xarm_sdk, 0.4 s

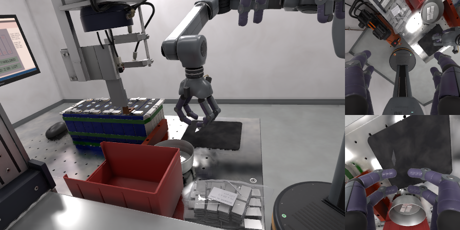R 589 -265 56, 2 -3 -100, -42 91 -3, 23, tips 22 -21 156, 22 21 156, -22 21 156, -22 -21 156. L 534 16 391, 0 0 -100, 0 -100 0, 151, tips 22 88 176, 22 -88 176, -22 -88 176, -22 88 176. Camera 917 323 415, -34 -84 -42, -89 43 -13
right.set_servo_cartesian([589.1, -265.1, 55.6, -178.1, 0.5, -154.9])
right.set_gripper_position(129)
right.move_thumb(22.1, -21.4, 155.8)
right.move_index(22.1, 20.8, 155.7)
right.move_middle(-22.1, 20.9, 155.9)
right.move_ring(-22.1, -21.2, 156.4)
left.set_servo_cartesian([534.2, 16.3, 391.5, 180.0, 0.0, 0.1])
left.set_gripper_position(850)
left.move_thumb(22.1, 87.6, 175.9)
left.move_index(22.1, -87.6, 175.9)
left.move_middle(-22.1, -87.6, 175.9)
left.move_ring(-22.1, 87.7, 175.9)

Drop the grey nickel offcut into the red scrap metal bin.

right.set_servo_cartesian([581.1, -290.6, 42.7, -179.9, 0.1, -150.1])
right.set_gripper_position(128)
right.move_thumb(22.1, -21.3, 155.8)
right.move_index(22.1, 20.9, 155.7)
right.move_middle(-22.1, 21.0, 155.8)
right.move_ring(-22.1, -21.3, 156.3)
left.set_servo_cartesian([534.8, 16.8, 391.0, 180.0, 0.0, 0.1])
